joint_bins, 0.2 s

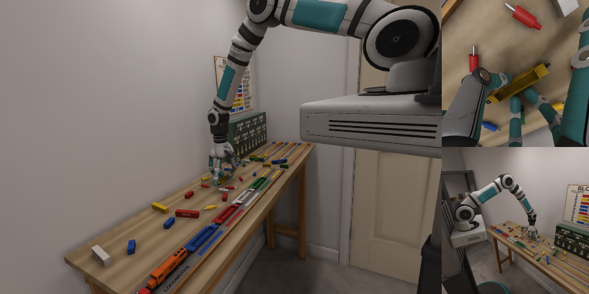R joints -9 57 92 0 31 -10, 616 87 23, 0 0 -100, 95 32 0, 31, tips 0 -23 146, 113 -37 129, 14 19 147, -14 19 147, -113 -36 129. Torso joints 822. Base. Camera -109 619 370, 78 -57 -24, -60 -79 -9

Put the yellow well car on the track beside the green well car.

128 130 127 128 127 128 36 128 132 128 128 128 128 126 124 128 131 124 128 128 128 127 128 128 128 128
